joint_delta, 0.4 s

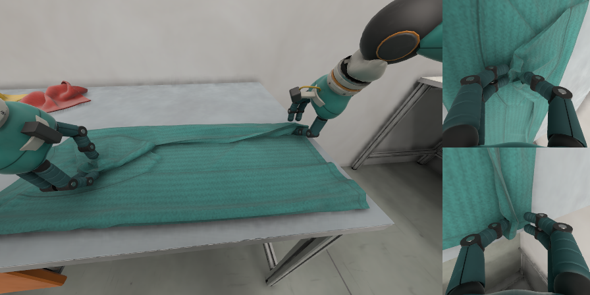R joints 55 55 -57 103 45 -67 56, 545 -210 194, 49 6 -87, 86 8 50, 25, tips 0 -22 146, 12 21 147, -12 21 146. L joints 43 71 -57 133 -141 78 81, 391 259 196, 43 5 -90, 89 10 44, 25, tips 0 22 146, 12 -20 147, -12 -20 146. Torso joints 484. Base. Head 0 40. Camera 193 0 405, 76 0 -64, 0 -100 0

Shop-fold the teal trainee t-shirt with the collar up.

R503502502502509494498502t500496500i500503500m500503500 L503503503504509504499502t500504500i500496500m500496500 B500500500 E500500
